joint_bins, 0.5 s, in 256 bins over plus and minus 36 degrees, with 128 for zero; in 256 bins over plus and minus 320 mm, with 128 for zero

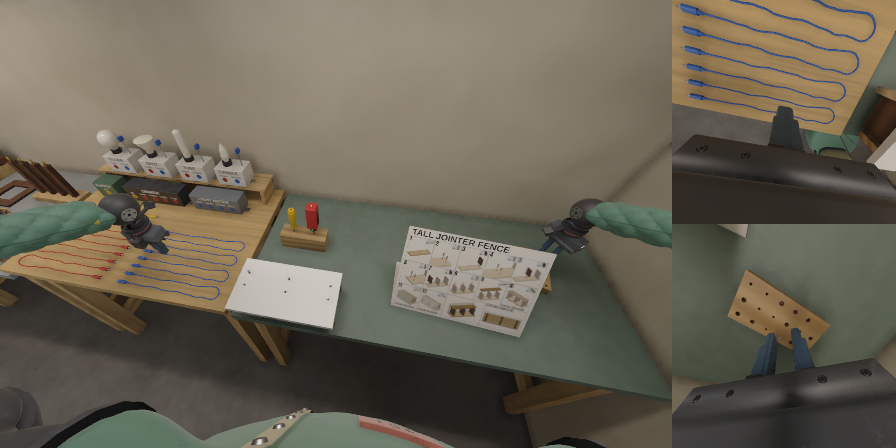R joints 78 68 -111 73 95 -57 -108, 735 -727 115, 1 0 -100, 92 40 0, 21. L joints 53 83 -79 106 -104 61 19, 607 614 185, 9 -1 -100, -11 -99 0, 0. Torso joints 906. Base. Camera 141 5 864, 67 4 -74, 7 -100 0

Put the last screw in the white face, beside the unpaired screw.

112 122 134 104 140 135 107 49 128 128 128 128 128 128 128 0 128 128 128 128
